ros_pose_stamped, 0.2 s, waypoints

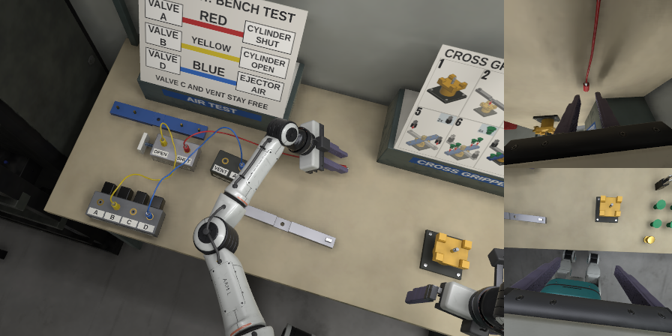R 301 -46 1118, 0 0 -100, 0 -100 0, 128. L 623 234 896, 24 -66 -71, 94 34 0, 36. Base. Camera 130 309 2024, 31 13 -94, 39 -92 1
right_pose: {position: {x: 0.3012, y: -0.0458, z: 1.1180}, orientation: {x: -1.000, y: 0.000, z: 0.000, w: 0.001}}
right_gripper: {position: 0.1280}
left_pose: {position: {x: 0.6231, y: 0.2336, z: 0.8964}, orientation: {x: 0.532, y: 0.755, z: -0.219, w: 0.313}}
left_gripper: {position: 0.0355}
base: {forward: 0.0000, left: 0.0000, turn_left: 0.000}

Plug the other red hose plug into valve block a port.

right_pose: {position: {x: 0.3014, y: -0.0456, z: 1.1179}, orientation: {x: -1.000, y: 0.000, z: 0.000, w: 0.001}}
left_pose: {position: {x: 0.6231, y: 0.2336, z: 0.8774}, orientation: {x: 0.532, y: 0.755, z: -0.219, w: 0.313}}
base: {forward: 0.0001, left: 0.0000, turn_left: 0.000}
